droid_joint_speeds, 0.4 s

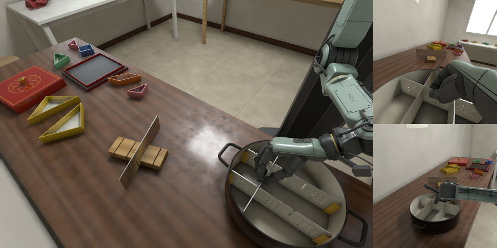R joints -49 3 96 -53 -91 118, 521 223 78, 50 10 -86, 42 -90 14, 0, tips 20 50 149, 27 66 151, 6 65 150, -16 64 145. Torso joints 688. Base. Camera 819 353 596, -28 -60 -75, -89 45 -3

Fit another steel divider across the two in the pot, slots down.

[0.00, 0.00, -0.04, 0.00, 0.02, 0.03, 1.00, 0.000, -0.011, 0.004, 0.000, 0.005, 0.000, 0.000, 0.000, 0.000, 0.000, 0.000, 0.000, 0.000, 0.000, 0.000, 0.000]
